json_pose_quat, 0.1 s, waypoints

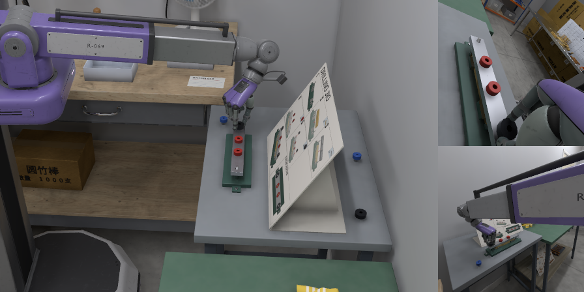R 654 -19 905, 0 0 -100, -79 -62 0, 5, tips 14 29 122, 15 66 123, 7 32 70, -8 29 65, -17 31 57. Base. Camera 510 -1499 1844, 5 82 -57, 100 -5 1
{"arm": {"position": [0.654, -0.019, 0.905], "rotation": [0.001, 0.899, -0.439, 0.000], "gripper": 0.005, "thumb": [0.014, 0.029, 0.122], "index": [0.015, 0.066, 0.123], "middle": [0.007, 0.032, 0.070], "ring": [-0.008, 0.029, 0.065], "little": [-0.017, 0.031, 0.057]}, "base": [0.000, 0.000, 0.000]}

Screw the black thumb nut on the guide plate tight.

{"arm": {"position": [0.655, -0.019, 0.906], "rotation": [0.001, 0.898, -0.439, 0.000], "gripper": 0.000, "thumb": [0.015, 0.032, 0.121], "index": [0.016, 0.063, 0.122], "middle": [0.007, 0.032, 0.071], "little": [-0.016, 0.031, 0.058]}}
